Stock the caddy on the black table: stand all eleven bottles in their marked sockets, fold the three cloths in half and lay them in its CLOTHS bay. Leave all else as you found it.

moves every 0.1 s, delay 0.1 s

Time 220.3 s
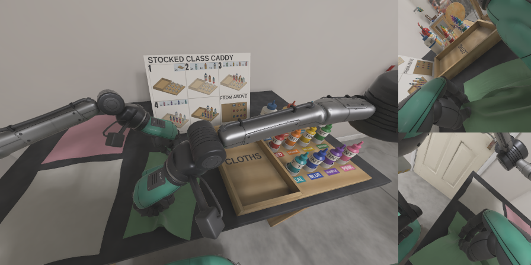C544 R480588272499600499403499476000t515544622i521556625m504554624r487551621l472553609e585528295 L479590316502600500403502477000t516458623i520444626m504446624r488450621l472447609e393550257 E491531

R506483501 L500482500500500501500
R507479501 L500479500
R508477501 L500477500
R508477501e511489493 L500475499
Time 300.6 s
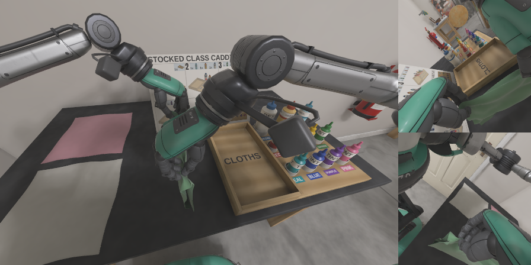C544 R495561280501600500403501476000t516543622i521557625m504554624r488552621l472554609e601527286 L487561324503600500403503477000t516457623i521443625m504444625r488449622l473446609e400530267 E491531

R529505508500499497500 L529506507501500497500
R529506508501500497500 L529507507502500497500e517500512
R529508507501500497500 L529508507502500497500
R530509507501500496500 L529508506502500497500
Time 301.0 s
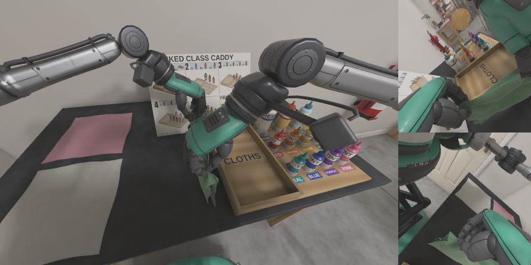C544 R508563284504600501403504476000t516543622i521557625m504554624r488552621l472554609e610529278 L499563327507600502403507477000t516457623i521443625m504444625r488449622l473446609e408531272 E491531

R529510507501500496500 L528510507503500497500
R528511507500500497500 L528511507503500498500
R528512507500500497500 L527512506502500498500
R528512507501500497500 L527513506503500497500e517504507
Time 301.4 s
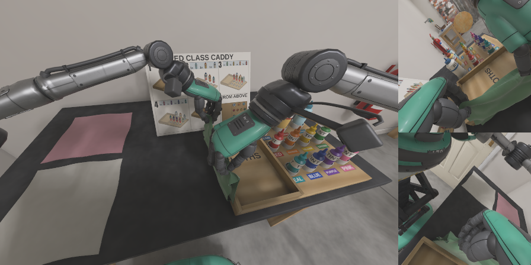C544 R521567287509600502403509476000t516543622i521557625m504554624r488552621l472554609e617532269 L512568331510599505403511477000t516457623i521443625m504444625r488449622l473446609e416533277 E491531

R527514506501500497500 L527514505503500497500
R526514506501500497500 L527514505503500498500
R526515506501500497500 L527516505503500498500
R527516506 L526515506504500498500
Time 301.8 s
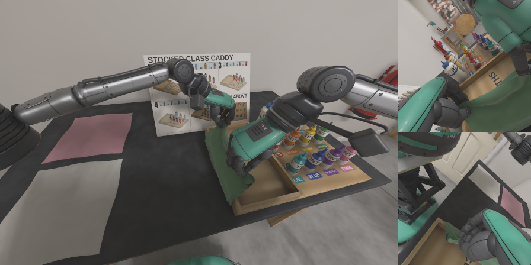C544 R532574291513599504404513476000t516543622i521557625m504554624r488552621l472554609e623534261 L524574333513599508404515478000t516457623i521443625m504444625r488449622l473446609e424536280 E491531

R527516506500500498500 L526516506
R526516506 L526516505502500499500
R526517506 L525517505502500500500
R525517506 L525517505502500500500e524504503
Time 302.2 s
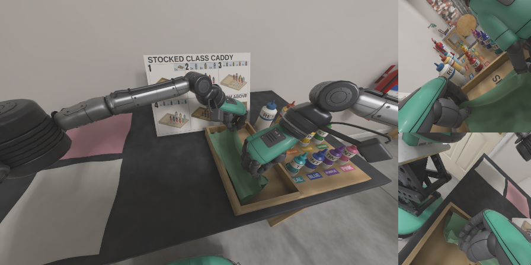C544 R544581294515599504404516476000t516543622i521557625m504554624r488552621l472554609e626534252 L535581336515598512404517478000t516457623i521443625m504444625r488449622l473446609e433540283 E491531

R522515505 L522515504
R518512504 L518512504
R512508502 L511508503
R507505501 L506505502
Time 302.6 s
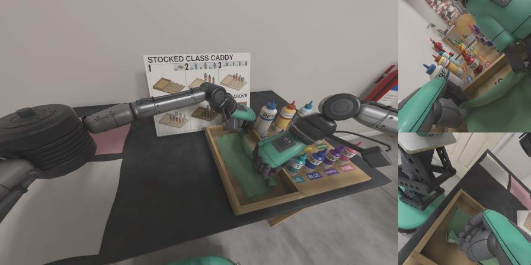C544 R553587296515599504404516476000t516543622i521557625m504554624r488552621l472554609e628534245 L545588338515598513404517479000t516457623i521443625m504444625r488449622l473446609e443542284 E491531

L503502500
hold
hold
hold
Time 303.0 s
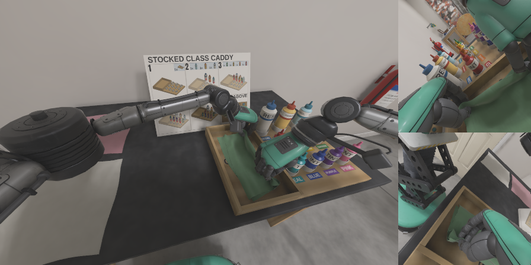C544 R555589297515599504404516476000t516543622i521557625m504554624r488552621l472554609e628534244 L547589339515598513404518479000t516457623i521443625m504444625r488449622l473446609e445543284 E491531

hold
hold
hold
R499499500
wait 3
R501500500t501508497i499493498r500501500l500501500 L499500501t501490496i500508497m501502499r500499500l500499500
R501500499t500499500i500499499m500503500r500506500l500506501 L499500501501500500500t500499499i500502499m500498500r500494500l499494500
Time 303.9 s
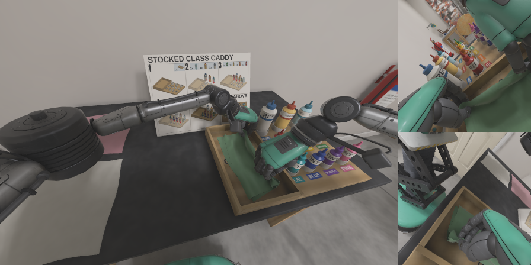C544 R555589297515599504404516476000t516543622i521557625m504554624r488552621l472554609e628534244 L546589339515598513404518479000t516457623i521443625m504444625r488449622l473446609e445543284 E491531

Rt500490502i500505500m500508501r500511500l500510500 Lt499510501i500495499m500493500r500493499l499491500
Rt500486502i500507500m500509501r500511500l500508500 L500499500t499513502i500493500m500492500r500489500l499490500
R502498500501500499500i500507501l500507500 L501497500t499513502i500492501l500493500
R503496501 L503495500500500499500t500506501i500496501r500494500l501496500
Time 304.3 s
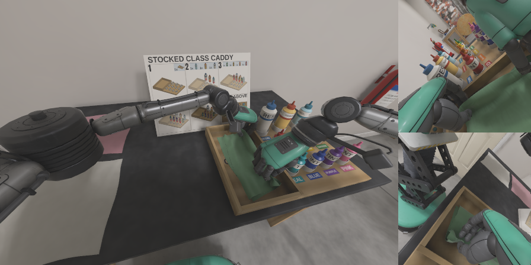C544 R555589297515599504404516476011t515535624i521561625m504561625r488562621l472563609e628534244 L546589339515598514404518479011t515465624i521439625m504438625r488441621l472437609e445543284 E491531

R505492501500500499500 L505492501500500498500i500499500
R506489501500500499500 L506490501501500497500
R506486501500500498500 L506486501501500496500
R504484501500500498500 L504484500501500496500
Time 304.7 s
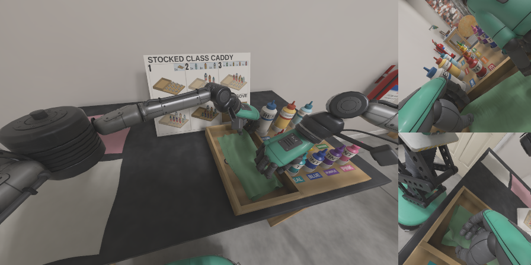C544 R557586297517598505404518476020t515529624i521564625m504564625r488565621l472567610e628534243 L548586340518597515404520479020t515471625i521436625m504435625r488435621l473434609e446543284 E491531

R500482500 L500482500501500497500
R497481499 L496481499
R492481498 L493481498e492489501
R490483497 L491483497e490489500
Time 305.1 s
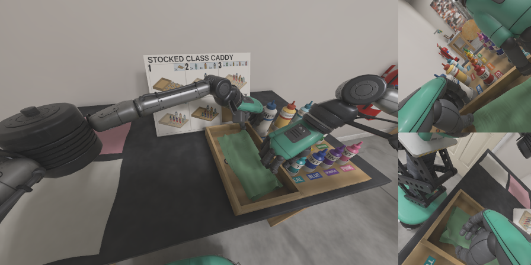C544 R558578297519598505405519477020t515529624i521564625m504564625r488565621l472567610e628533244 L549579340522596516405525479020t515471625i521436625m504435625r488435621l473434609e445541284 E491531

R493490498 L493490498e493494500
hold
hold
hold
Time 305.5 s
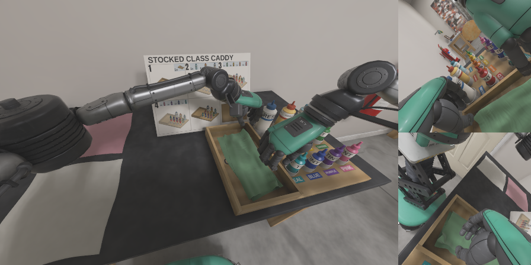C544 R555574297519598505405520476020t515529624i521564625m504564625r488565621l472567610e628533246 L546574339522596516405525479020t515471625i521436625m504435625r488435621l473434609e442538284 E491531

R494497498t500497500i500503500m500504500r500503500l500503500 L494497498499500501500t500502500i500497500m500498500r500498500l500497500
R486494496500500501500t500491500i500509500m500509500r500509500l500509500 L487493496498500502500t500508500i500492500m500492500r500492500l500491500
R478490495500500503500t500487500i500513500m500513500r500513500l501512500 L479490494498500503500t500513500i500487500m500487500r500487500l500488500
R472488493500500504500l500510500 L472488493498500504500l500490500
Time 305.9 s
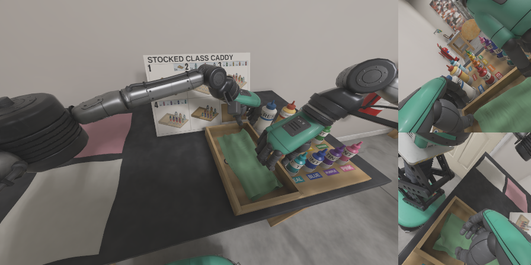C544 R552573296518598505405519476027t515526624i521568625m504568625r488569621l472571610e627533248 L543573338520597515405523479026t515474625i521432625m504432625r488432621l473430609e439537284 E491531

R465489490499500504500 L465488491497500505500
R458490488499500505500i500501500e491496524 L459490489496500505500e469490493
R454494487499500504500e488495528 L454494488496500505500e464492490
R453498487499500503500e484496533 L452497488496500504500e462497487
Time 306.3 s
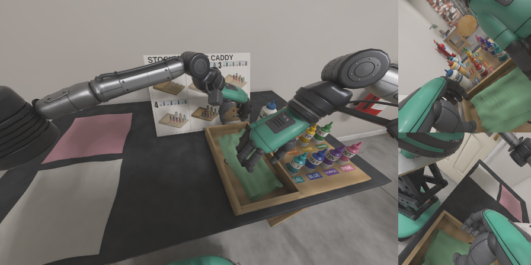C544 R538568292512599504404513476047t515516624i521578625m504578625r488578621l472580610e624533256 L529569334514598511404516478047t515484625i521422625m504422625r488422621l473420609e428534282 E491531

R452501486499500503500e480498535 L452500488496500503500e463501485
R451500486500500503500e477497536 L451500488497500503500e463501482
R451500485500501503500e473496537 L451500487497501503500e464502480
R451500485499501503500e469496536 L451500486497501502500e466502479
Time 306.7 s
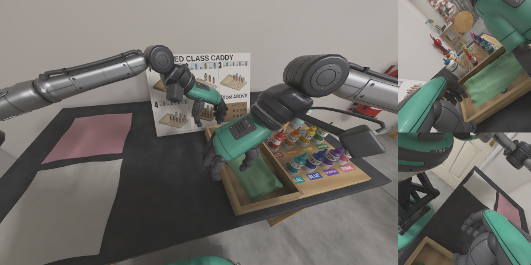C544 R517568285509600503403509476047t515516624i521578625m504578625r488578621l472580610e616531271 L508568329509599507403511477047t515484625i521422625m504422625r488422621l473420609e412533275 E491531

R451500485499500503500e465495535 L451500487497500502500
R451499486500500503500e461495533 L451500487497500503500
R451500486500500503500e458494530 L452500487497500503500
R451501486499500503500e456492526 L452500487497500503500
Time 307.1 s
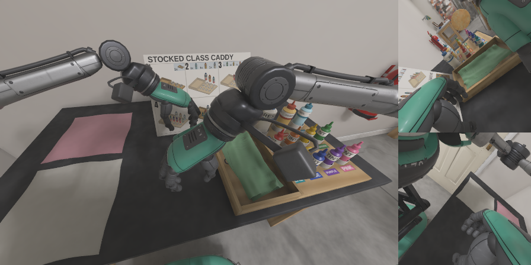C544 R496568278505600501403505476047t515516624i521578625m504578625r488578621l472580610e600528287 L487568323506600503403507477047t515484625i521422625m504422625r488422621l473420609e397534264 E491531

R451501487 L452501487
R450503488501501502500 L451503487
R449505488501501502500 L451505487499500501500
R450506488500500502500e450497512 L452507487499500502500
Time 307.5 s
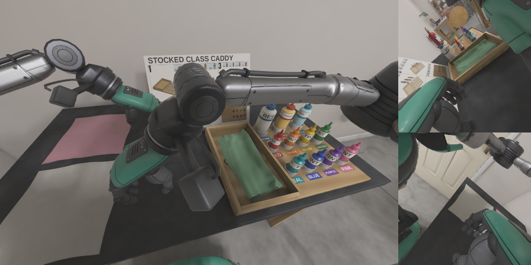C544 R475569272503600500403503476047t515516624i521578625m504578625r488578621l472580610e579526297 L466569317504600501403504477047t515484625i521422625m504422625r488422621l473420609e386535252 E491531

R450508488500500502500e448496507 L452509487
R450509489501500502500 L452510487
R451510489501500502500 L453511487499500501500
R452512489 L454513487
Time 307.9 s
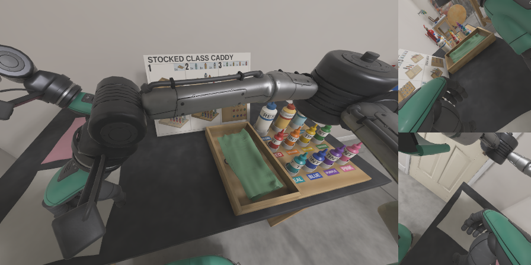C544 R454572266501600500403501476047t515516624i521578625m504578625r488578621l472580610e556524301 L445572311502600500403503477047t515484625i521422625m504422625r488422621l473420609e379537237 E491531

R454514489500500502500e455504494 L456513488
R456515490 L457516488499500502500
R458519492 L459520489
R461524493e463520488 L462523490500501500500
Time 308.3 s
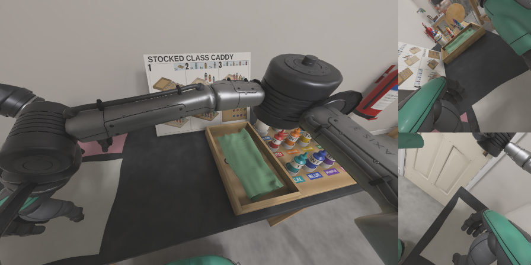C544 R434577260500600499403500476047t515516624i521578625m504578625r488578621l472580610e536526298 L426578305501600499403501477047t515484625i521422625m504422625r488422621l473420609e376537225 E491531

R467525494501501501500e470526489 L468524492
R474523495e476528489 L474522494500500500500
R482518497501500501500e485524492 L482517495
R489512499e491516494 L489510497
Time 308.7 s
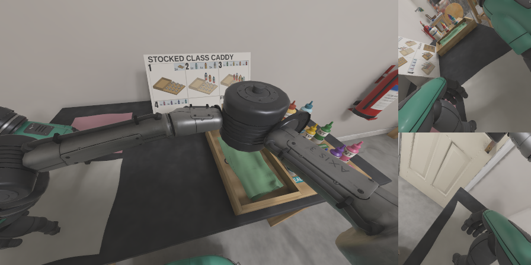C544 R419587257500600500403500476047t515516624i521578625m504578625r488578621l472580610e522536293 L412588302501600500403501477047t515484625i521422625m504422625r488422621l473420609e375538218 E491531

Re498509498 L496505498
R499501501
hold
R500500500
